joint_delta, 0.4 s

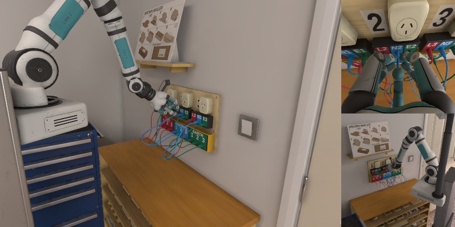R joints 5 31 127 34 -34 129, 643 -135 322, 71 -39 -59, -70 -28 -66, 21, tips 0 -18 147, 17 -5 147, 10 13 147, 12 -17 93, -16 -4 147. Torso joints 942. Camera -250 -697 593, 81 53 -26, 55 -84 2

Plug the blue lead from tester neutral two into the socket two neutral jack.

R476428557589525438501t500500500i500500500m499500500r500500500l500500499
